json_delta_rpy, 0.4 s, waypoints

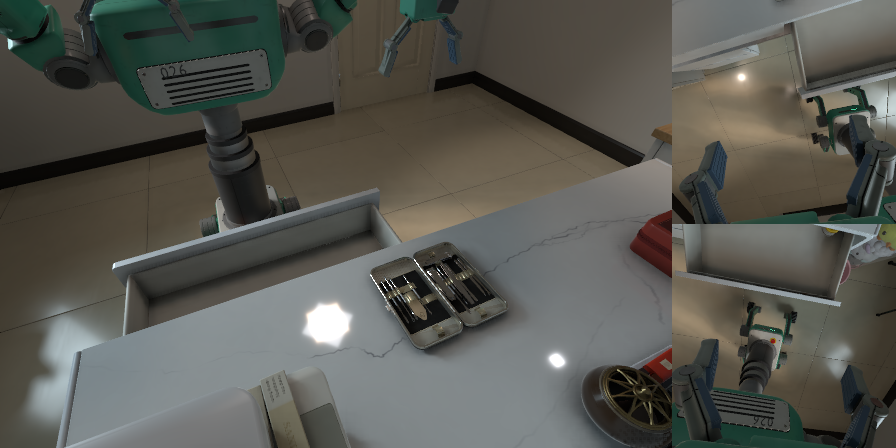R 390 -67 1075, 0 0 -100, 0 -100 0, 116. L 468 364 998, 0 0 -100, 0 -100 0, 116. Base. Camera 1013 30 1220, -70 20 -68, 33 94 -5

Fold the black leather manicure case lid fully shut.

{"right": {"position": {"x": 5.4, "y": -0.2, "z": -2.3}, "rotation": {"roll": 0.0, "pitch": 0.3, "yaw": 0.0}}, "left": {"position": {"x": 5.0, "y": -0.1, "z": -2.5}, "rotation": {"roll": 0.0, "pitch": 0.2, "yaw": 0.0}}, "base": {"forward": 79.6, "left": 3.1, "turn_left": 1.4}}
